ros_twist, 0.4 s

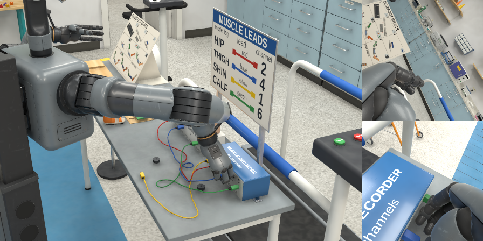R 461 -354 61, 37 25 -89, -25 -90 -36, 22, tips 17 28 123, 26 69 125, 6 65 124, -13 41 66. L 442 330 390, 60 -80 -2, -78 -59 21, 96, tips 17 13 122, 29 -106 123, 6 -107 125, -18 -107 121. Base. Camera -548 -1249 941, 60 66 -46, 74 -67 0

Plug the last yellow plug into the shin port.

right_twist: {linear: {x: -0.027, y: 0.089, z: 0.081}, angular: {x: -0.14, y: -0.20, z: 0.42}}
right_gripper: {position: 0.022}
right_thumb: {thumb_x: 0.000, thumb_y: -0.001, thumb_z: 0.001}
right_index: {index_x: -0.001, index_y: -0.006, index_z: -0.001}
right_middle: {middle_x: 0.000, middle_y: 0.004, middle_z: 0.000}
right_ring: {ring_x: 0.000, ring_y: -0.002, ring_z: 0.003}
left_twist: {linear: {x: 0.000, y: 0.000, z: 0.000}, angular: {x: 0.00, y: 0.00, z: 0.00}}
left_gripper: {position: 0.096}
left_thumb: {thumb_x: 0.000, thumb_y: 0.000, thumb_z: 0.000}
left_index: {index_x: 0.000, index_y: 0.000, index_z: 0.000}
left_middle: {middle_x: 0.000, middle_y: 0.000, middle_z: 0.000}
left_ring: {ring_x: 0.000, ring_y: 0.000, ring_z: 0.000}
cmd_vel: {linear: {x: 0.000, y: 0.000}, angular: {z: 0.000}}
